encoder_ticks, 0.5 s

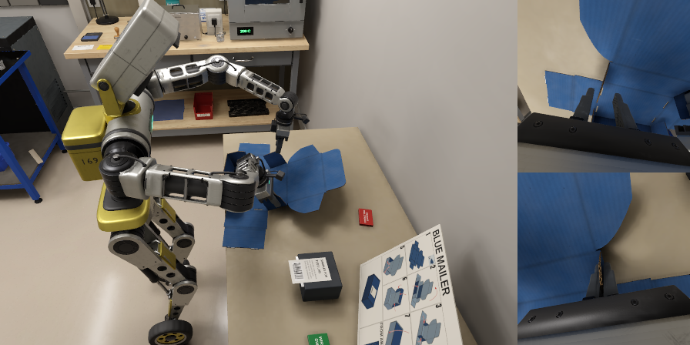R joints 89 24 -117 102 51 -69 107, 494 -106 49, 48 -12 -87, -25 -97 0, 3. L joints 96 14 -114 55 111 -82 23, 550 124 123, -12 3 -99, -24 -97 0, 35. Torso joints 444. Base. Camera 276 -885 945, 14 72 -68, 98 -19 0
3059,2322,712,3204,2626,1267,3269,3,3138,2202,747,2673,3315,1120,2309,35,444,0,0,2048

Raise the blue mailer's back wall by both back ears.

3022,2278,648,3304,2353,1094,3480,1,3117,2169,750,2598,3328,1082,2274,35,444,0,0,2048
